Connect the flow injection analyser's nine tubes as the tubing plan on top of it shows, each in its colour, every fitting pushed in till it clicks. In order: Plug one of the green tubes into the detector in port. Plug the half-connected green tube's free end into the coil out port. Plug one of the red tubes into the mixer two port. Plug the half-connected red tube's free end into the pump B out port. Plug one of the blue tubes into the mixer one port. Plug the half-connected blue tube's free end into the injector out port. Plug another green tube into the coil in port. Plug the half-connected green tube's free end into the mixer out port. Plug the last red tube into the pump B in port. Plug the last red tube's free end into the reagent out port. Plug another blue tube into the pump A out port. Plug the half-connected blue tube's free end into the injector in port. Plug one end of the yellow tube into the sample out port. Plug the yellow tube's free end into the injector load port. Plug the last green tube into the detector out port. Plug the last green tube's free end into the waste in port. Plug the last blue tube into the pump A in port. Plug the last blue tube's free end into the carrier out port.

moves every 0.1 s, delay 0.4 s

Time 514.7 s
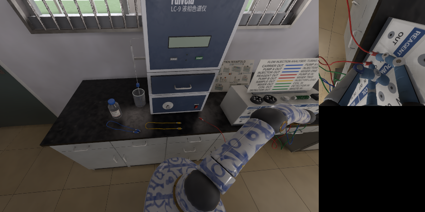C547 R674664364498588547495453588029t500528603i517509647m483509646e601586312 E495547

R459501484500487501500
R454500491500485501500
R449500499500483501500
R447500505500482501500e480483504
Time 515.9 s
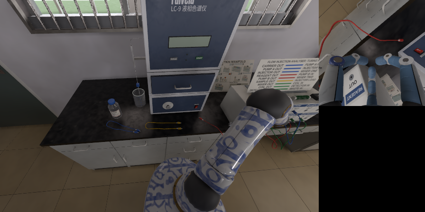C547 R628665361474587542453450573020t500482633i516509632m485509633e583562311 E495547

R476509520500495500500
R476508520500495500500
R476508519501495500500
R476508520501495500500
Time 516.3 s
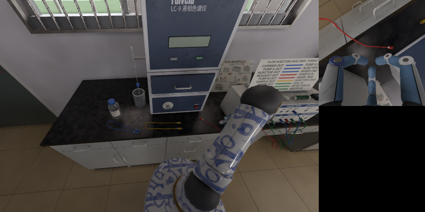C547 R616667366469587539446450567020t500482633i516509632m485509633e580562313 E495547

R477509519500495501500
R476509520500495501500
R477508518500496500500
R479507517501496500500
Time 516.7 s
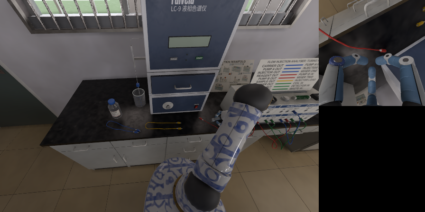C547 R604671376465586536440449562020t500482633i516509632m485509633e577563318 E495547

R485505512501497500500e493505508
hold
hold
Rt500500501
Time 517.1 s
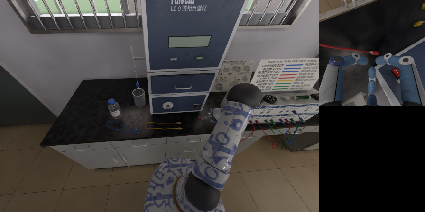C547 R594675384462586534436449558020t500482633i516509632m485509633e574566322 E495547

Rt500509507
Rt500515500
Rt500522489
Rt500523484
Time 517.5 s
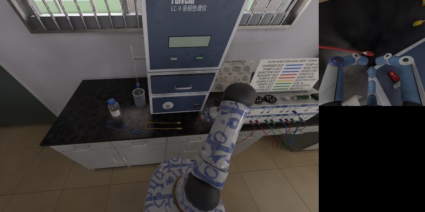C547 R590676387461586533435449555020t500482633i516509632m485509633e572567324 E495547

Rt500521483
Rt500518481
Rt500516481
hold
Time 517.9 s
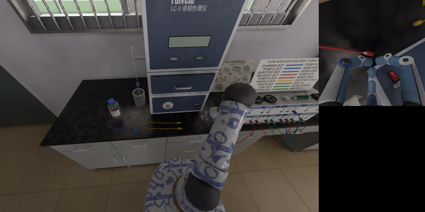C547 R590676387461586533435448555010t500497632i516509632m485509633e572567324 E495547

hold
R502508500500498500500
R504516500500496500500
R505521500500496500500
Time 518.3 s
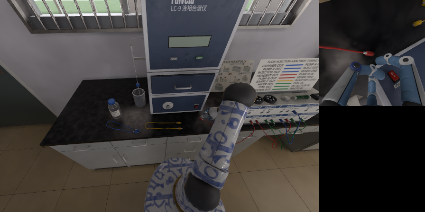C547 R590676387461586533435448555023t500523608i516509632m485509633e572567324 E495547

R504522500500497500500
R502518500
R500513500
R500506500
